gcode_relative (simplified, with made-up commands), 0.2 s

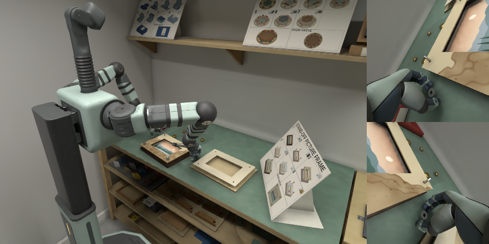R 487 -202 872, 1 0 -100, 96 27 1, 26, tips 12 19 104, 20 57 105, 5 58 105, -8 35 49. L 507 140 872, 0 1 -100, -91 41 0, 27, tips 13 -19 104, 20 -58 105, 5 -59 105, -8 -35 49. Base. Camera -343 -886 1617, 66 61 -43, 68 -74 -1

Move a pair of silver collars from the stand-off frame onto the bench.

T1 G91 G1 X0.0 Y0.0 Z0.0 A0.0 B0.0 C0.0 S41.2
T1 M100 (thumb) 0.1 -2.5 0.0
T1 M100 (index) 0.0 0.1 0.1
T1 M100 (middle) 0.0 -1.2 0.3
T1 M100 (ring) 0.0 0.1 2.8
T2 G91 G1 X0.0 Y0.0 Z0.0 A0.0 B0.0 C0.0 S37.0
T2 M100 (index) -0.5 -1.5 0.0
T2 M100 (ring) 0.0 0.6 2.4
